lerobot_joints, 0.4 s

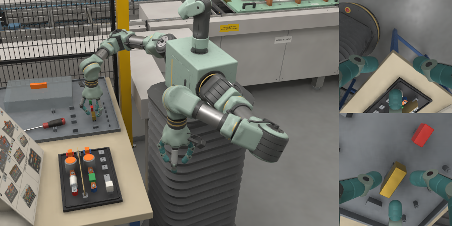R joints 47 72 -60 123 -140 105 24, 361 -373 912, 0 -1 -100, -98 17 0, 40, tips 0 -27 146, 24 14 146, -25 14 147. L joints 138 78 -112 131 -113 129 67, 302 370 1157, 0 0 -100, 51 86 0, 48, tips 0 32 146, 28 -16 146, -28 -16 147. Torso joints 430. Base. Camera 777 1275 2027, -37 -75 -56, -90 43 3
{"right_j1.pos": 47.1, "right_j2.pos": 72.3, "right_j3.pos": -60.1, "right_j4.pos": 122.7, "right_j5.pos": -139.9, "right_j6.pos": 105.4, "right_j7.pos": 24.2, "right_grip.pos": 28, "right_thumb_x.pos": 0.0, "right_thumb_y.pos": -27.3, "right_thumb_z.pos": 146.1, "right_index_x.pos": 24.4, "right_index_y.pos": 13.9, "right_index_z.pos": 146.4, "right_middle_x.pos": -24.5, "right_middle_y.pos": 13.9, "right_middle_z.pos": 146.5, "left_j1.pos": 137.8, "left_j2.pos": 78.5, "left_j3.pos": -112.2, "left_j4.pos": 130.7, "left_j5.pos": -112.7, "left_j6.pos": 128.6, "left_j7.pos": 66.6, "left_grip.pos": 34, "left_thumb_x.pos": 0.0, "left_thumb_y.pos": 32.3, "left_thumb_z.pos": 146.4, "left_index_x.pos": 27.5, "left_index_y.pos": -16.0, "left_index_z.pos": 146.4, "left_middle_x.pos": -27.6, "left_middle_y.pos": -16.0, "left_middle_z.pos": 146.8, "t1.pos": 429.8, "forward.pos": 0.0, "left.pos": 0.0, "turn_left.pos": 0.0}

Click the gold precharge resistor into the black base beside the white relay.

{"right_j1.pos": 45.1, "right_j2.pos": 71.7, "right_j3.pos": -60.6, "right_j4.pos": 121.7, "right_j5.pos": -140.7, "right_j6.pos": 103.0, "right_j7.pos": 25.1, "right_grip.pos": 28, "right_thumb_x.pos": 0.0, "right_thumb_y.pos": -27.4, "right_thumb_z.pos": 146.1, "right_index_x.pos": 24.9, "right_index_y.pos": 14.7, "right_index_z.pos": 146.8, "right_middle_x.pos": -24.5, "right_middle_y.pos": 13.8, "right_middle_z.pos": 146.6, "left_j1.pos": 137.9, "left_j2.pos": 78.5, "left_j3.pos": -112.2, "left_j4.pos": 130.7, "left_j5.pos": -112.7, "left_j6.pos": 128.6, "left_j7.pos": 66.6, "left_grip.pos": 34, "left_thumb_x.pos": 0.0, "left_thumb_y.pos": 32.3, "left_thumb_z.pos": 146.4, "left_index_x.pos": 27.6, "left_index_y.pos": -16.0, "left_index_z.pos": 146.3, "left_middle_x.pos": -27.6, "left_middle_y.pos": -16.0, "left_middle_z.pos": 146.7, "t1.pos": 429.8, "forward.pos": 0.0, "left.pos": 0.0, "turn_left.pos": 0.0}
